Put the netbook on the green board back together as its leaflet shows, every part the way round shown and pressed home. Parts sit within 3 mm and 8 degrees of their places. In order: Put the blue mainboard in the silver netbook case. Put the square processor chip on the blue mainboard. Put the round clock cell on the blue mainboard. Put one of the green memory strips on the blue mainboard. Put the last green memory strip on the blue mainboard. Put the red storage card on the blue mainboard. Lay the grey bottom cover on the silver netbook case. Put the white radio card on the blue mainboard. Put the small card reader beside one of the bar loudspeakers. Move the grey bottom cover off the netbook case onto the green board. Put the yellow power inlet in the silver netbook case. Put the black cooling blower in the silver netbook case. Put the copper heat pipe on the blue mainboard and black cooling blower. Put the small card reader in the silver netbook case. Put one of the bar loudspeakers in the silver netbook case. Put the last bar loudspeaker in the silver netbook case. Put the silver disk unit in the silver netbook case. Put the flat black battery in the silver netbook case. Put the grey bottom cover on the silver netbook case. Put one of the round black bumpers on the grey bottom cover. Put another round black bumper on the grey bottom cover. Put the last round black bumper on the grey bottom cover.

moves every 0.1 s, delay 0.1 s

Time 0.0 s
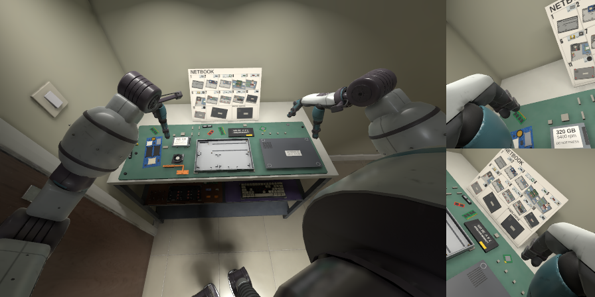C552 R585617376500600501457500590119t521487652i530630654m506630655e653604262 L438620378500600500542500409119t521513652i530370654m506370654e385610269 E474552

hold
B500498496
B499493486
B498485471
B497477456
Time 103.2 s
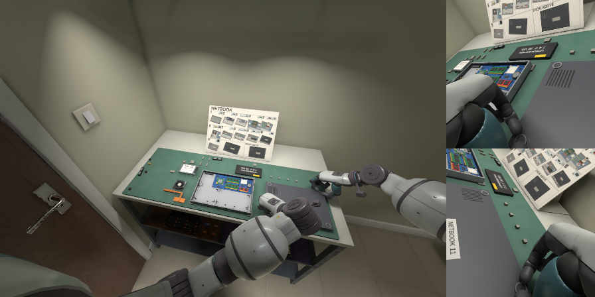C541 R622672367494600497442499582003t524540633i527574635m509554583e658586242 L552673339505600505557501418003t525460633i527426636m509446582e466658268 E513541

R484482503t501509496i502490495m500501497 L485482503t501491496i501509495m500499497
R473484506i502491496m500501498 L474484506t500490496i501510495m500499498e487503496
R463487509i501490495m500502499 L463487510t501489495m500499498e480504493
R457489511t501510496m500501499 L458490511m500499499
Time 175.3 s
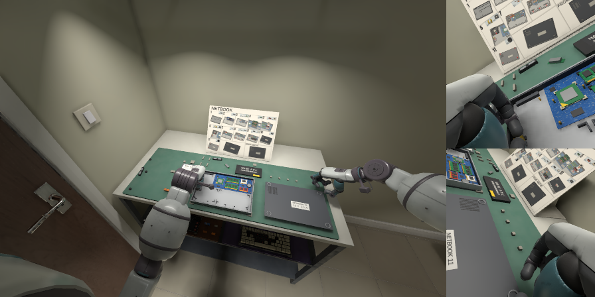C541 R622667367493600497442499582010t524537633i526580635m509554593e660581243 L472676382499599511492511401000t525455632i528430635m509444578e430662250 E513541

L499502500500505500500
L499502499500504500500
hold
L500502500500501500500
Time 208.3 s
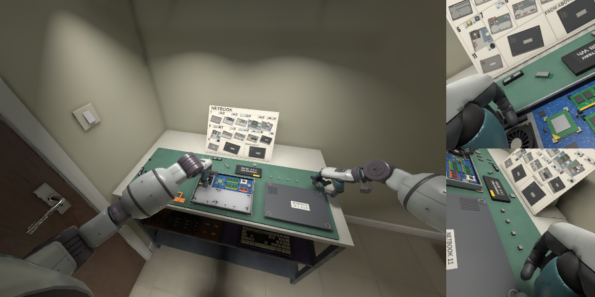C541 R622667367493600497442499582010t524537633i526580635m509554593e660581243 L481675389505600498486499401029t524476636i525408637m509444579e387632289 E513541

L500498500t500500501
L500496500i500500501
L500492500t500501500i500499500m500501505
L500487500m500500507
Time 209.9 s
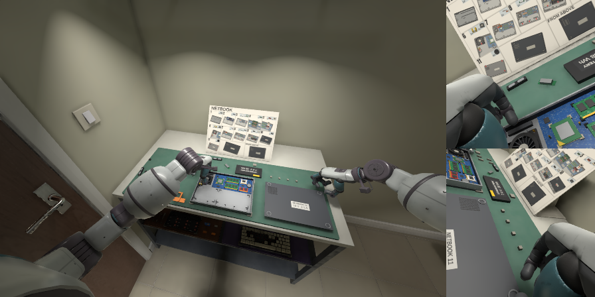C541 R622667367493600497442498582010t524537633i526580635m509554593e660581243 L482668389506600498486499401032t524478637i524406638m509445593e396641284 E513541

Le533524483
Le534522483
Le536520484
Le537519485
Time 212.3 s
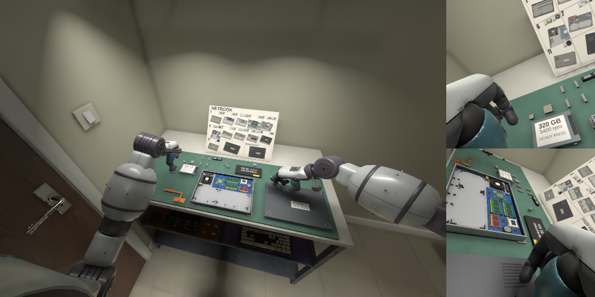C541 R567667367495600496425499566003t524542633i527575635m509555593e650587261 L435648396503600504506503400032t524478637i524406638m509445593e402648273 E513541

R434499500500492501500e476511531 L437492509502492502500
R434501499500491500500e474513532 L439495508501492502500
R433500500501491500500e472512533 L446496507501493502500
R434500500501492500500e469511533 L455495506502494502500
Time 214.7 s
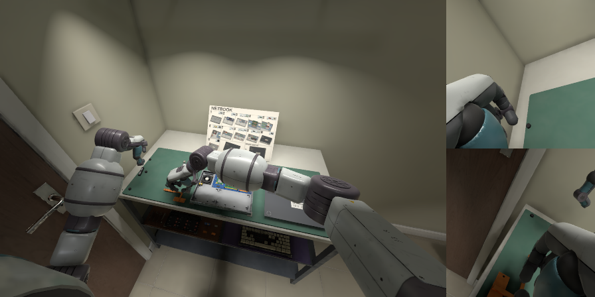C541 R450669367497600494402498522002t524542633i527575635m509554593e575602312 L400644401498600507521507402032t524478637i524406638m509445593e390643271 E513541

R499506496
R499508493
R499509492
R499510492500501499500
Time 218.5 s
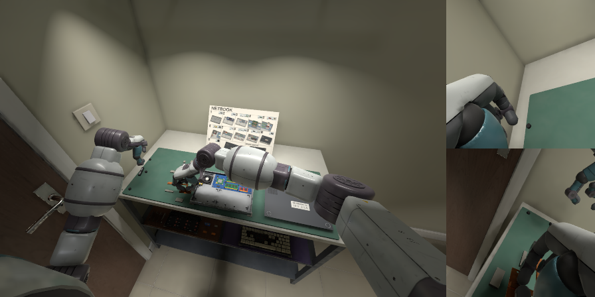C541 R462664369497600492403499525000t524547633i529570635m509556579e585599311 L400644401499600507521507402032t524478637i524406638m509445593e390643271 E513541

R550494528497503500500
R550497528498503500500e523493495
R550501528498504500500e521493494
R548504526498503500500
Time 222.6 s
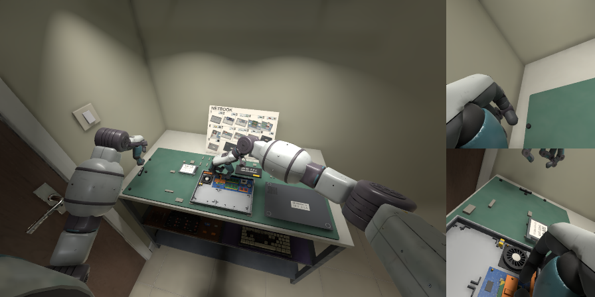C541 R499668390494599491406498535002t524542633i527575635m509554593e600599305 L400644401498600507521507402032t524478637i524406638m509445593e390643271 E513541

R508497518499510501500t500490501i499509500
R512498526499515501500t500491502i499508500
R516499535499521501500t500495500e499493504
R520501543498526501500e497491506
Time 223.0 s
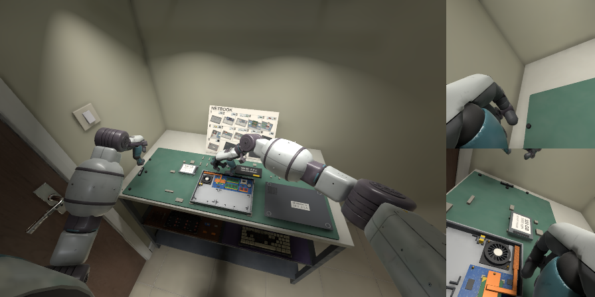C541 R504668400491599490415498553018t524531634i525585635m509554593e600598306 L400644401498600507521507402032t524478637i524406638m509445593e390643271 E513541

R521502545498526501500e494493507
R519505540499523501500e492497506
R514505532500518501500e493498505
R510503524500514501500
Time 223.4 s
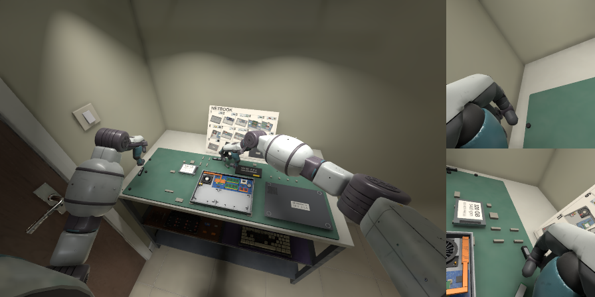C541 R511669416486599490436498577018t524531633i525586635m509554593e597595308 L400644401498600507521507402032t524478637i524406638m509445593e390643271 E513541

R506503514500509501500
R503501506501504500500
hold
hold
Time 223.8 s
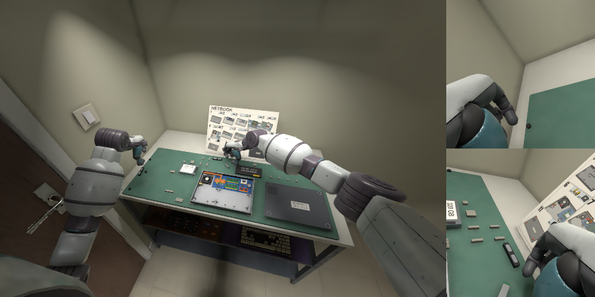C541 R513669419485598492443498582018t524531633i525586635m509554593e596595309 L400644401498600507521507402032t524478637i524406638m509445593e390643271 E513541

hold
R497503498
R495506497
R493509495
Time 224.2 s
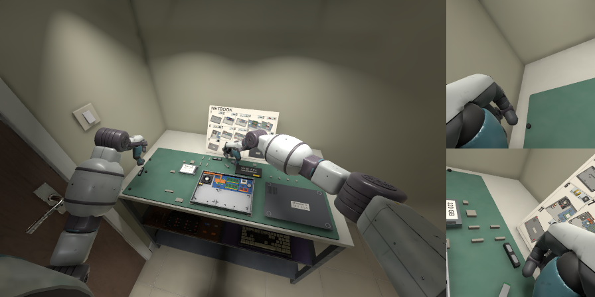C541 R512670419485598492443498582018t524531633i525586635m509554593e595596309 L400644401498600507521507402032t524478637i524406638m509445593e390643271 E513541

R493510495
R492510494
R493510495
R496510497
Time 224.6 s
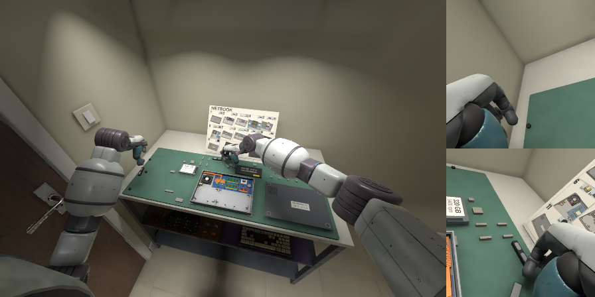C541 R509674417485598492442498582018t524531633i525586635m509554593e594598308 L400644401498600507521507402032t524478637i524406638m509445593e390643271 E513541

R499510499500500499500
R500508500
R500505500
hold
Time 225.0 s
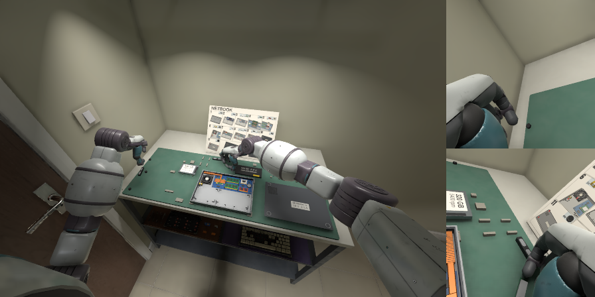C541 R509678416486599492442498582018t524531633i525586635m509554593e593599308 L400644401498600507521507402032t524478637i524406638m509445593e390643271 E513541

hold
hold
Rt500502500i500498500
Rt500505500i501495500
hold
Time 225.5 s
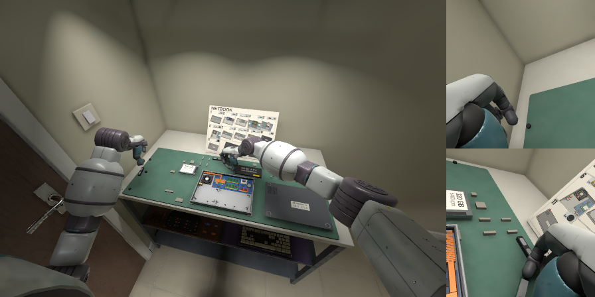C541 R509678416486599492442498582015t524533633i526584635m509554593e593600308 L400644401498600507521507402032t524478637i524406638m509445593e390643271 E513541

Ri501495500
Ri500495500
Rt500497500i499500500
Rt500500499i500498499m500500499
Rm500500496
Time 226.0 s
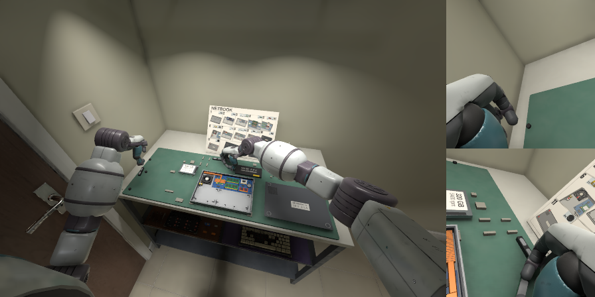C541 R509678416486599492442498582012t524534633i526580635m509554593e593600308 L400644401498600507521507402032t524478637i524406638m509445593e390643271 E513541

Rt500504499i501496499
Rm500500496
Ri500495499m500500496
Rt500505498i500495498m500500496
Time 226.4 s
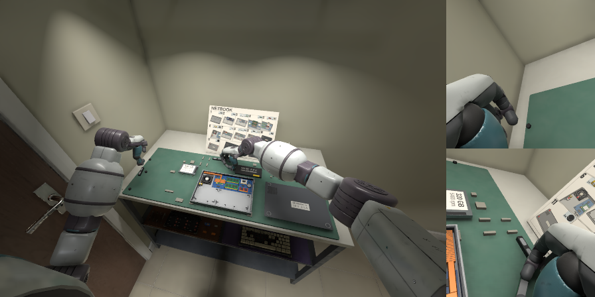C541 R509678416486599492442498582012t524534633i526579636m509554587e593600308 L400644401498600507521507402032t524478637i524406638m509445593e390643271 E513541

Rt501506498i501494498m500500496
Ri501493497m500500497
R500498500t500507497m500501497
R500494500
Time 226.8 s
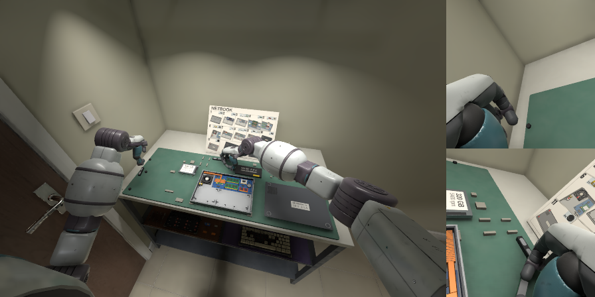C541 R509677416486599492442498582012t524534634i526579636m509554583e593599308 L400644401498600507521507402032t524478637i524406638m509445593e390643271 E513541

R500486499500499500500t501508497i502492497m500501497
R500478496
R498473485500495501500e518487498
R495472470500490501500
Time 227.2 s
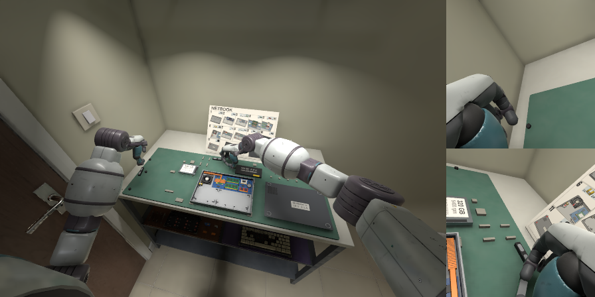C541 R508670414486599492440498580012t524535634i527579636m509555580e597596307 L400644401499600507521507402032t524478637i524406638m509445593e390643271 E513541

R493475455499486501500
R491483443498483501500
R490490437498481501500m500500499e527500485
R490494436498479500500
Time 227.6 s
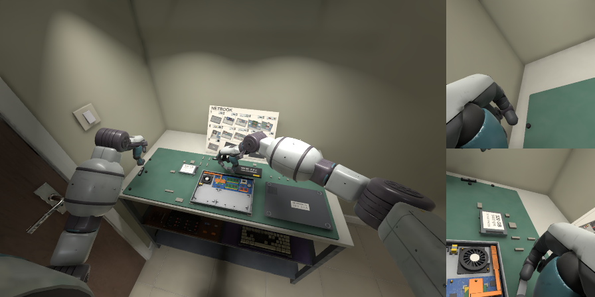C541 R505662393487599489424498565012t524535634i527579636m509555580e609595302 L400645401499600507521507402032t524478637i524406638m509445593e390643271 E513541

R490498436498479500500
R489502435497479501500
R489507437497480501500e512508487
R490511442497481501500e508507490
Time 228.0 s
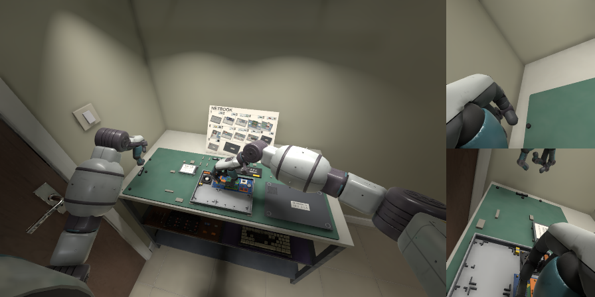C541 R500662367491598485409498542012t524535634i527579636m509555579e616597296 L400644401499600507521507402032t524478637i524406638m509445593e390643271 E513541

R492517453498485500500
R495523467498489500500
R497523481498494500500
R498520492
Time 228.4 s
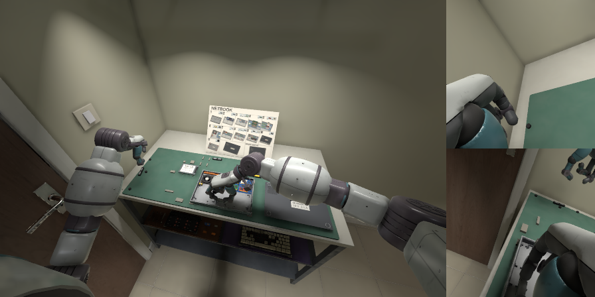C541 R498670352494598482404499527012t524535634i527579636m509555579e617601292 L400644401499600507521507402032t524478637i524406638m509445593e390643271 E513541

R499512499
hold
hold
hold
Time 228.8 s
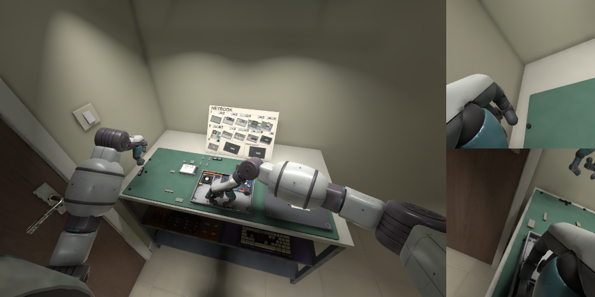C541 R498673352494598481404499526012t524535634i527579636m509555579e616603292 L400644401498600507521507402032t524478637i524406638m509445593e390643271 E513541

hold
R500502500
R500503500
R501504500500499500500
R501504500
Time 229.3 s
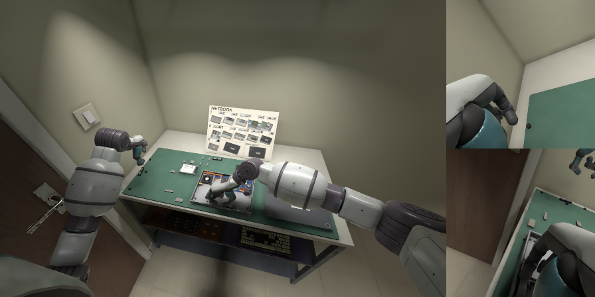C541 R498674352494598481403499526012t524535634i527579636m509555579e616603292 L400644401498600507521507402032t524478637i524406638m509445593e390643271 E513541

R501505500
R500504500
R500504500
R500503500
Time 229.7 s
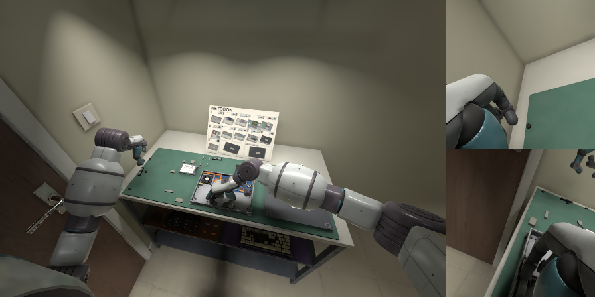C541 R498675352494598481403499525012t524535634i527579636m509555579e615604292 L400644401498600507521507402032t524478637i524406638m509445593e390643271 E513541

R500503499
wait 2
R500502499t501504499i500496499
R500501499t500500501i500499500
R500500500t500499500i500501500
hold
Rt500498500i500502500
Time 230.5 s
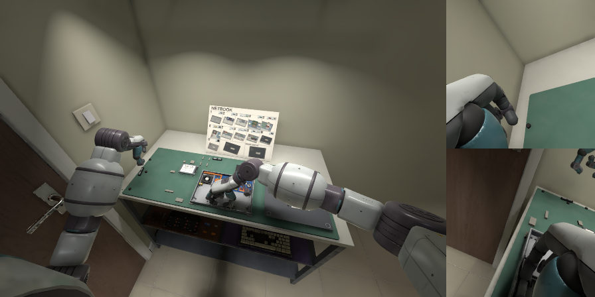C541 R498675352494598481403499525013t524534633i527579636m509555579e615604292 L400644401498600507521507402032t524478637i524406638m509445593e390643271 E513541

R500498499t500498500i500502500
R500495499t500496500i500504500
R500492500
R500488500t500499500m500500501
R500485500t500502500i499501500m500499506e504491503
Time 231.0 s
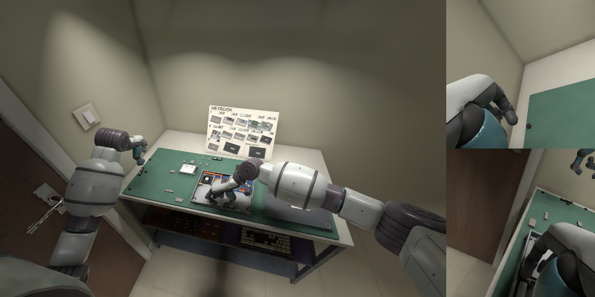C541 R498673352494598481403499525019t524530633i527583636m509555579e616603292 L400644401499600507521507402032t524478637i524406638m509445593e390643271 E513541

R500489500m500500507
R500495500t500502500m500500507
Rm500500507
Rm500499506
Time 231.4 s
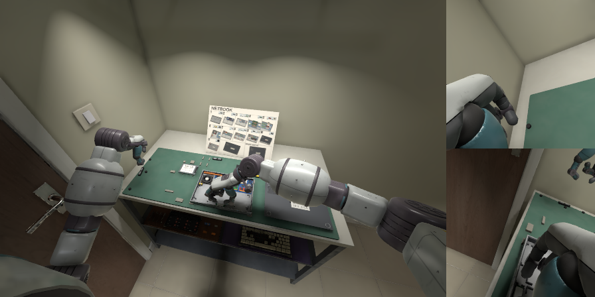C541 R498670352494598481403499525016t524532633i526584636m509555587e617601292 L400644401498600507521507402032t524478637i524406638m509445593e390643271 E513541

hold
Rm500500502 L499501500500498500500t500497497i501503497
L498503500500494500500t500493497i501507497
L496506500500489499500t500490498i502509498
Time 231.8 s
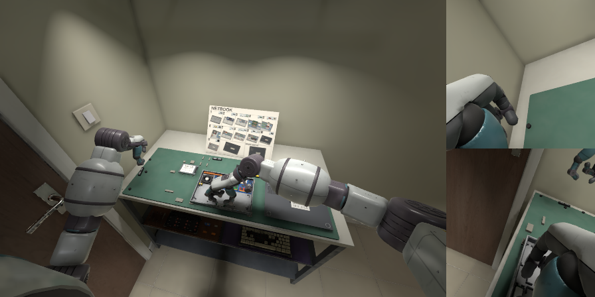C541 R498669352494598481403499525016t524533633i526584636m509554592e617601293 L400645401498600507523507403029t524476635i524408637m509445593e391644271 E513541

L494508501500484499500t500491499i501510499
L491511501500478499500i501506500
L489515501499472499500t500496500i500505500
L488519501499469498500t500499500i500501500
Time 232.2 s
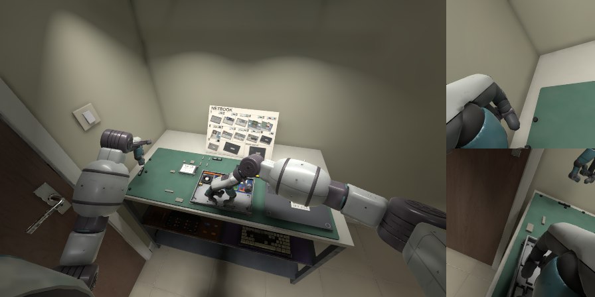C541 R498669352494598481403499525016t524533633i526584636m509554593e617601293 L397648401499600506546506412014t524466633i526418635m509445593e399647273 E513541

L488520502500467499500t500501498i501505498m500501499
L487521501500467499500t500503500i500502500m500501500
L487523501500467499500t500499500
L487524501500467499500t500496501
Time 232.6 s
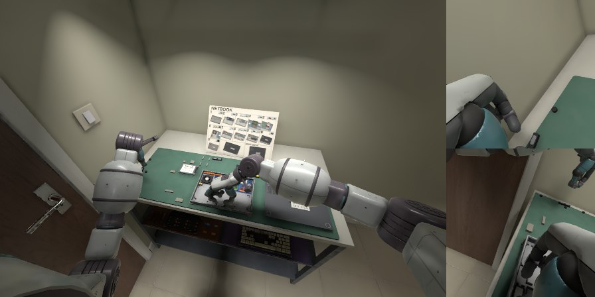C541 R498669352494598481403499525016t524533633i526584636m509554593e617601293 L391657401500600506581503441012t524467633i526422635m509446592e413650278 E513541

L487524501501467500500t500499500i500501500e527500518
L488522501501470500500t500494497i501507497m500500498e522498518
L490520501500474500500t500499500i500499500m500499500
L492516501500480500500t500499501i500498501
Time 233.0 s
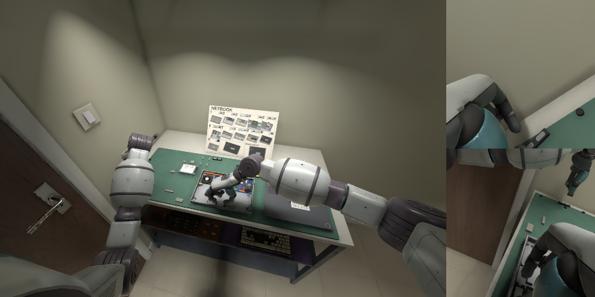C541 R498669352494598481403499525016t524533633i526584636m509554593e617601292 L387666402500600507598501480006t524462632i527425634m509446592e423650285 E513541

L494512501500485501500
L496507500500490501500
L498503500
hold
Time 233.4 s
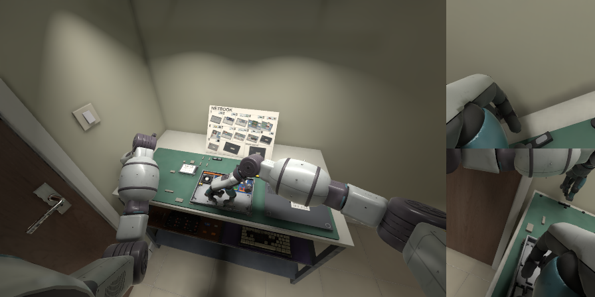C541 R498669352494598481403499525016t524533633i526584636m509554593e617601292 L384670402499600507600501499008t524462634i526422635m509445593e426649288 E513541

hold
hold
L500502503
L500505505
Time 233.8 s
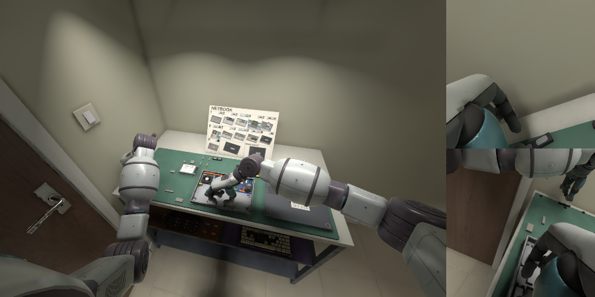C541 R498669352494598481403499525016t524533633i526584636m509554593e617601293 L384671402498600507600502499008t524462634i526422635m509445593e426649288 E513541

L500508508
L500510508
L500510509
L500510508501501500500
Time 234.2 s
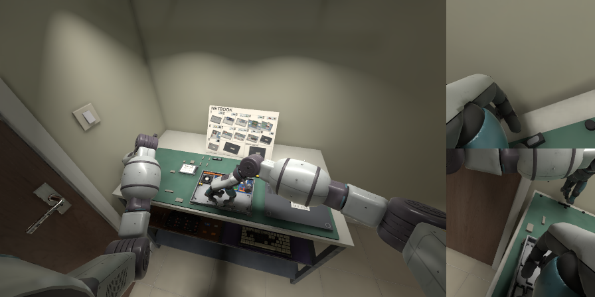C541 R498669352494598481403499525016t524533633i526584636m509554593e617601292 L384674405498600507600502499008t524462634i526422635m509445593e427648290 E513541

L500509505
L500509501
L500506500
L500504500
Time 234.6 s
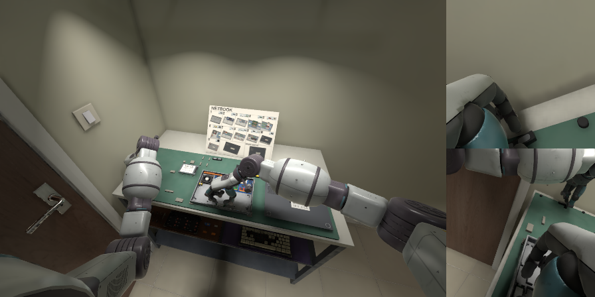C541 R498669352494598481403499525016t524533633i526584636m509554593e617601293 L384678407499600507600502499008t524462634i526422635m509445593e427648290 E513541

L500502500
hold
hold
hold
L500502500t500496500i500504500
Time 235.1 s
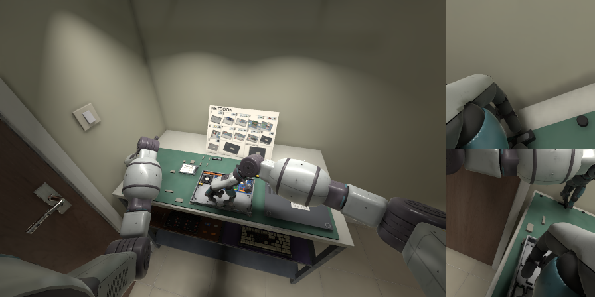C541 R498669352494598481403499525016t524533633i526584636m509554593e617601293 L384678407499600508600502499008t524462633i526422635m509445593e427648290 E513541

Lt500495500i500505500
L500503500i500505500
Lt500497500i501505500
Lt500497500i501505500
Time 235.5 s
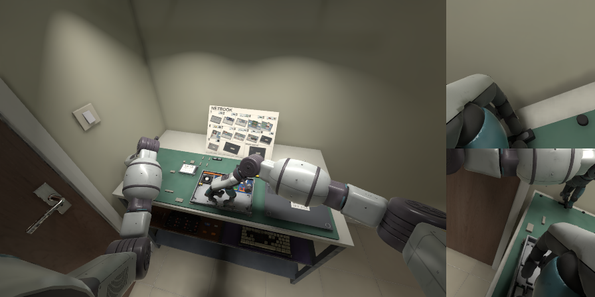C541 R498669352494598481403499525016t524533633i526584636m509554593e617601293 L384679407499600507600501499001t524457633i527427636m509445593e427648290 E513541

Lt500501500i500501500
Lt500500499i500502499
Lt500498498i500503497m500501497
L500498500m500501496
L500494500t500496499i501504499
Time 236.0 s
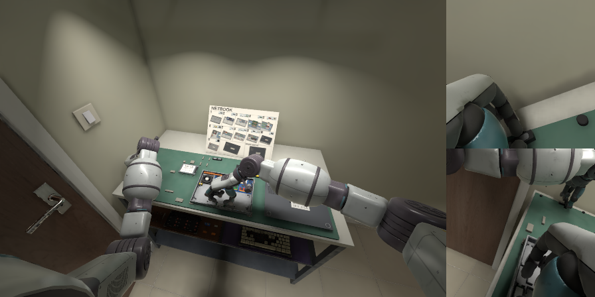C541 R498669352494598481403499525016t524533633i526584636m509554593e617601292 L384679407499600507600502499000t524457633i527429635m509446590e427649290 E513541

L502486500500501500500m500500496
L504478499500504500500t500497499m500500496
L511474495500511500500i500502499m500500496e491502491
L519476491500520500500m500499497e487507479
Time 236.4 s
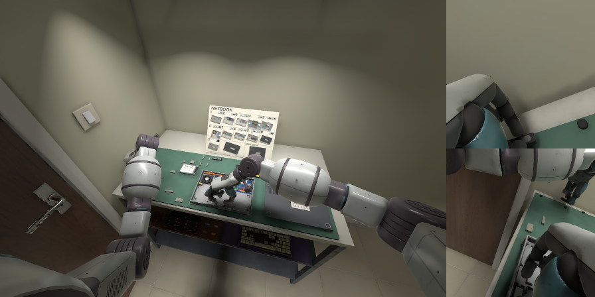C541 R498669352494598481403499525016t524533633i526584636m509554593e617601292 L386671406499600508600502492000t524457633i527429636m509446585e426649289 E513541

L526481487500527500500i500503498e484511470
L530486486500532500500t501497499
L533489485500535500500i501504498m500500498
L534491486500536499500t501496498m500500497
